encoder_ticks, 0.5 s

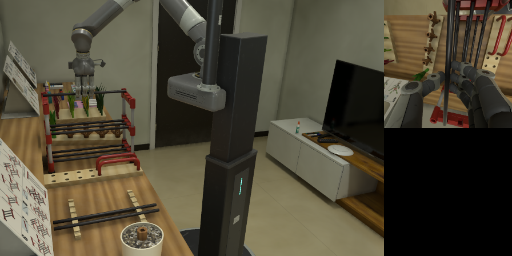R joints -7 43 32 97 -57 55 -107, 596 275 343, 16 -8 -98, -88 44 -18, 9, tips 0 -18 176, 30 14 178, 0 14 178, -30 14 178. Torso joints 947. Base. Camera -872 1225 846, 59 -72 -36, -75 -65 6
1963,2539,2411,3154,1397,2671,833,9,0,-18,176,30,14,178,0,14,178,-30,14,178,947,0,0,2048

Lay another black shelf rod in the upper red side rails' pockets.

1958,2553,2402,3157,1389,2651,852,0,0,-8,172,30,9,176,0,11,176,-30,8,176,947,0,0,2048
